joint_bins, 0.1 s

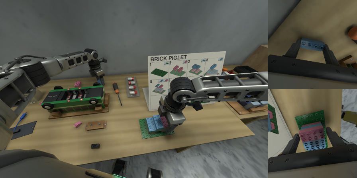R joints 92 31 -108 122 -97 75 160, 326 -85 62, -1 -1 -100, -93 -36 1, 78. L joints 75 42 -86 53 85 -79 -22, 558 367 20, 0 0 -100, -56 -83 0, 63. Torso joints 413. Base. Head 12 46. Camera 118 17 466, 67 15 -72, 21 -98 0

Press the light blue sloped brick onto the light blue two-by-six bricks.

131 128 129 129 132 129 128 180 130 129 128 131 128 125 129 122 127 128 128 128 128 128
